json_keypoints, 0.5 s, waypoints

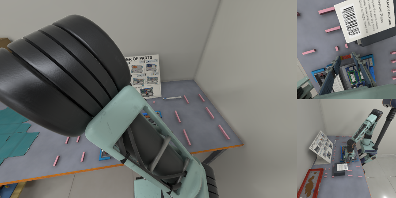R 362 354 832, 7 0 -100, 100 0 7, 45. Base. Camera 1 124 1384, 71 -10 -69, -14 -99 0
{"arm": {"points": [353.6, 354.8, 951.7, 330.0, 354.4, 829.6, 394.6, 354.3, 834.3]}, "base": [0.0, 0.0, 0.000]}

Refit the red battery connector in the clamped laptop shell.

{"arm": {"points": [350.1, 324.3, 988.3, 330.8, 323.6, 866.8, 385.2, 323.5, 870.4]}, "base": [0.0, -0.3, 0.000]}
